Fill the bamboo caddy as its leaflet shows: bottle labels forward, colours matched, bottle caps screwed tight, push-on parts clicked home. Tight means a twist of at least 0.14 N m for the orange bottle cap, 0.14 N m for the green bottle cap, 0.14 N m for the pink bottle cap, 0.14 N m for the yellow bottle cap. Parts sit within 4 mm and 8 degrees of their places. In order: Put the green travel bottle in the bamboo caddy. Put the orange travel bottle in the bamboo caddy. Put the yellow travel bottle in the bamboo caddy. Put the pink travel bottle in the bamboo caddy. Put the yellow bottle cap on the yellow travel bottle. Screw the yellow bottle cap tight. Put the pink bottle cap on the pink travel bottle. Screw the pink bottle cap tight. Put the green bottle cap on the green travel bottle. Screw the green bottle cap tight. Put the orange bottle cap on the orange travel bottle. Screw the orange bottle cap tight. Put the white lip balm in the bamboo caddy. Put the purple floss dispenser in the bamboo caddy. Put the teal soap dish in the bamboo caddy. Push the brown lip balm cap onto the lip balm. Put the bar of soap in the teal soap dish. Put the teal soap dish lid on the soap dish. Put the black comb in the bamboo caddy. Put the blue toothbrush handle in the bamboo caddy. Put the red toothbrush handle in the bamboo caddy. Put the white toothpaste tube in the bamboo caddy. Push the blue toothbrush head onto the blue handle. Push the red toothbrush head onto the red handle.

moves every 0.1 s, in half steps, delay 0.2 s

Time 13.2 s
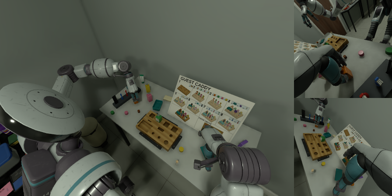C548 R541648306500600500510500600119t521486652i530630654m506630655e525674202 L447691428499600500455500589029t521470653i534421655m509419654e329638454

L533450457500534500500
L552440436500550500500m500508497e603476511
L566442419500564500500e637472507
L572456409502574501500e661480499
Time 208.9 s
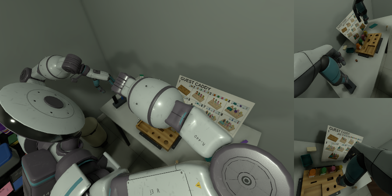C548 R493639359501600500594499535034t521519653i521594655m509554593e540584256 L414645409500600499403500475038t522471653i533413655m509413655e281621433

R531500432501430503500t500503499i501492499m500500498e511652361
R530506429501428503500t500499500i500499500m500501500e490644356
R531518427499426502500t500504500i500499500
R531540427501426503500t500503500i500498500m500500501
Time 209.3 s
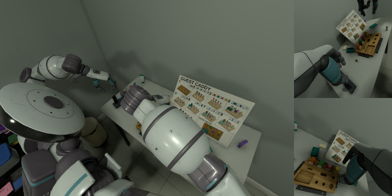C548 R498637345501600500565499576026t521524653i522588654m509554592e543613228 L414645409500600500403500475038t522471653i533413655m509413655e281621433

R530566429501428503500t500500501i500500501
R529592431501430503500t500501500i499500500
R528610432501430503500t500501500i500501500
R529618435499430504500e422552405 Le503500502
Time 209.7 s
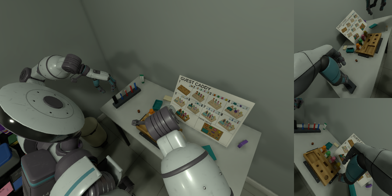C548 R504647330502600500519499598025t521526653i522588655m509554593e529632198 L413645409500600500403500475038t522471653i533413655m509413655e281621433

R529618435501432503500e434540430
R528614437499434502500e449526450
R524608439499438502500e464514467
R518582454499452502500
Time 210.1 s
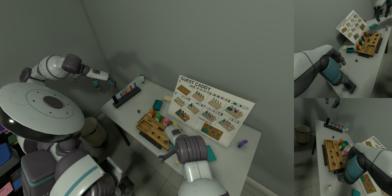C548 R510670317501600501471499596024t522527653i522588655m509554593e515640182 L414645409500600500403500475038t522471653i533413655m509413655e281622433

R512554472500468500500
R506524487498484499500
hold
R500500500
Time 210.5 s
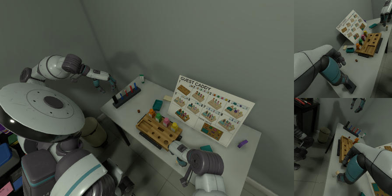C548 R513685309500600502443498582024t522527653i522588655m509554593e512641179 L414645409500600500403500475038t522471653i533413655m509413655e282622433

hold
Rt500501500i500499500
R501506498t500505500i500496500
R501514496498500499500i500495500
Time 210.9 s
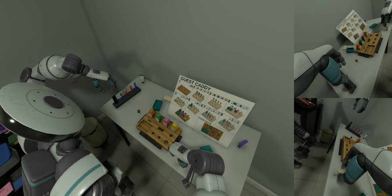C548 R513686309500600501443499582024t522527653i522588655m509554593e512641179 L414645409500600500403500475038t522471653i533413655m509413655e282622433

R501528496t499504500i500495500
R499538497t500504500i501495500
R501538498t500504500i501495500
R501528498t500504500i501495500
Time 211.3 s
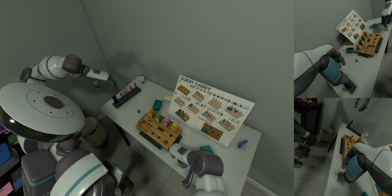C548 R513690308500600500443500582016t521532653i523583655m509554593e512641179 L413645409500600500403500475038t522471653i533413655m509413655e282622433

R500516500t500504500i500496500
Rt500504500i500496500
Rt500504500i500496500
Rt500504500i501495500
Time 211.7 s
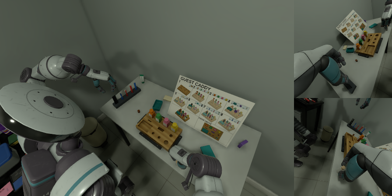C548 R513695308500600500443500582008t522537653i524577655m509554593e512640179 L414645409500600500403500475038t522471653i533413655m509413655e282622433

Rt500504500i501495500
Rt500504499i501496499m500500499
Rt501509497i501492497m500500496
R500498500t501514495i502487495
